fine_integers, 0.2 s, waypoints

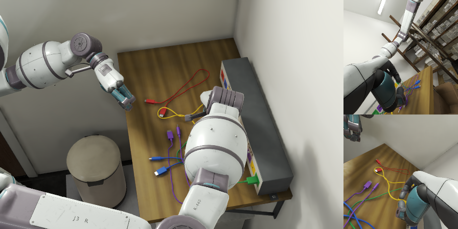R 673 94 96, 7 -7 -99, 8 99 -7, 0, tips 24 43 133, 28 67 136, 9 56 78. L 420 185 115, 43 -50 -76, -26 73 -63, 6, tips 24 -39 133, 26 -77 135, 9 -55 93. Base. Camera 418 -640 1205, 10 58 -81, 98 -18 -1
67326,9353,9605,1156,30619,-1065,0,2431,4281,13277,2822,6740,13593,903,5564,7849,42033,18504,11491,-5705,26056,-8766,604,2417,-3943,13331,2638,-7702,13534,882,-5472,9298,0,0,0

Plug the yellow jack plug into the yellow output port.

68062,3990,9184,1406,30717,-1479,0,2482,4974,12969,2875,5971,13159,904,5567,7839,42061,18493,11528,-5704,26056,-8752,590,2421,-3951,13347,2657,-7677,13593,882,-5476,9313,4,2,0
